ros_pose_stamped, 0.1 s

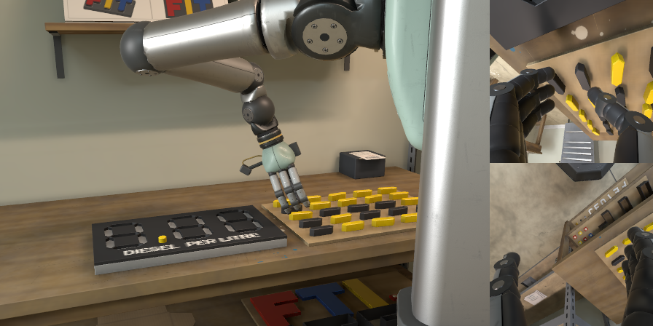R 396 -144 277, 0 0 -100, 0 100 0, 126, tips 0 -75 145, 23 74 147, 0 74 147, -23 74 147. L 384 340 80, 0 -40 -92, 99 14 -6, 40, tips 0 30 145, 23 -28 146, 0 -28 146, -23 -28 146. Base. Camera -683 144 425, 93 28 -23, 29 -96 -1
right_pose: {position: {x: 0.3965, y: -0.1438, z: 0.2771}, orientation: {x: 0.000, y: -1.000, z: 0.001, w: 0.001}}
right_gripper: {position: 0.1261}
right_thumb: {thumb_x: 0.0000, thumb_y: -0.0753, thumb_z: 0.1451}
right_index: {index_x: 0.0230, index_y: 0.0736, index_z: 0.1467}
right_middle: {middle_x: 0.0000, middle_y: 0.0736, middle_z: 0.1467}
right_ring: {ring_x: -0.0230, ring_y: 0.0736, ring_z: 0.1467}
left_pose: {position: {x: 0.3836, y: 0.3399, z: 0.0795}, orientation: {x: 0.637, y: 0.743, z: -0.153, w: 0.134}}
left_gripper: {position: 0.0402}
left_thumb: {thumb_x: 0.0000, thumb_y: 0.0296, thumb_z: 0.1447}
left_index: {index_x: 0.0230, index_y: -0.0283, index_z: 0.1464}
left_middle: {middle_x: 0.0000, middle_y: -0.0283, middle_z: 0.1464}
left_ring: {ring_x: -0.0230, ring_y: -0.0283, ring_z: 0.1464}
base: {forward: 0.0000, left: 0.0000, turn_left: 0.000}

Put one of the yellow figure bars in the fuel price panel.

right_pose: {position: {x: 0.3965, y: -0.1440, z: 0.2768}, orientation: {x: 0.000, y: -1.000, z: 0.001, w: 0.002}}
left_pose: {position: {x: 0.3865, y: 0.2901, z: 0.0750}, orientation: {x: 0.605, y: 0.767, z: -0.178, w: 0.120}}
left_gripper: {position: 0.0403}
left_thumb: {thumb_x: 0.0000, thumb_y: 0.0295, thumb_z: 0.1448}
left_index: {index_x: 0.0230, index_y: -0.0280, index_z: 0.1458}
left_middle: {middle_x: 0.0000, middle_y: -0.0280, middle_z: 0.1458}
left_ring: {ring_x: -0.0230, ring_y: -0.0280, ring_z: 0.1458}
base: {forward: 0.0001, left: 0.0001, turn_left: 0.000}
